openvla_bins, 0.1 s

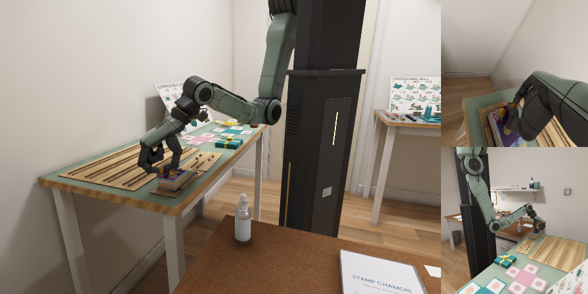R -174 75 733, 1 96 29, -95 9 -29, 3, tips 22 40 128, 25 69 129, 8 54 76, -14 51 67. Base. Camera 342, -1 -95 -30

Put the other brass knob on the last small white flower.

128 128 128 128 128 128 9 128 127 128 128 129 128 128 128 128 128 128 128 128 128 128
